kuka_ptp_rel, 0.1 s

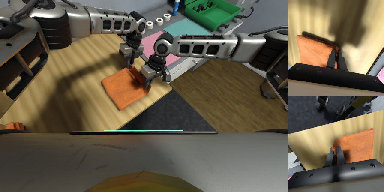R joints 73 26 -95 98 89 -69 33, 370 -15 892, -19 26 -95, -57 76 32, 8. L joints 85 3 -113 52 99 -87 -94, 500 83 893, -19 26 -95, 57 -76 -32, 8. Torso joints 474. Base. Head 0 64. Camera 102 0 1326, 44 0 -90, 0 -100 0

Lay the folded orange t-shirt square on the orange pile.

R: PTP_REL {A1 0.12, A2 -0.01, A3 0.17, A4 0.13, A5 0.08, A6 -0.21, A7 0.14}
R: GRIP(4.1)
L: PTP_REL {A1 0.20, A2 0.52, A3 0.11, A4 1.00, A5 -0.14, A6 0.35, A7 0.42}
L: GRIP(6.9)
